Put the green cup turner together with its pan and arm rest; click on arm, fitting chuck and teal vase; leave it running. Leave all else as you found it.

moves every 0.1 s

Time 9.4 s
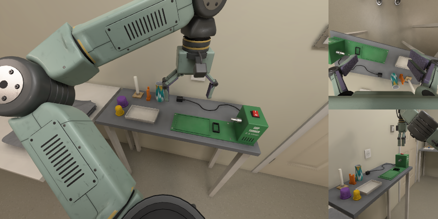C543 R513563335500600500400500495120e437534299 E497544

hold
hold
hold
hold
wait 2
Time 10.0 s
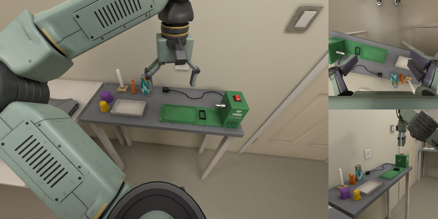C546 R505562337500600500401500487120e432533294 E492546

R494504504500496500500
R488510509500492500500
R479517516500486500500
R471523523500481500500
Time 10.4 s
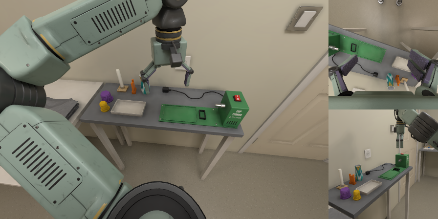C546 R500566341500600500403500475120e429535292 E492546

R466526526500478500500
R463529527500476500500
R464528527501476500500
R464528528501476501500
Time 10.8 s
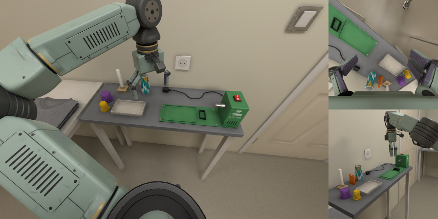C546 R485578352501600500417500444120e424540289 E492546

R464528528500476501500e494506495
R464528527501476500500
R464528528501476500500
R464528528501476501500
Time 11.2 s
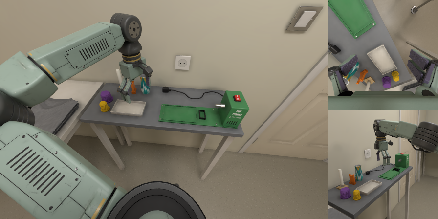C546 R469590364501600499443500418120e422544289 E492546

R465529528501476501500
R465529527501476501500
R469530524501478500500
R476530519501480500500
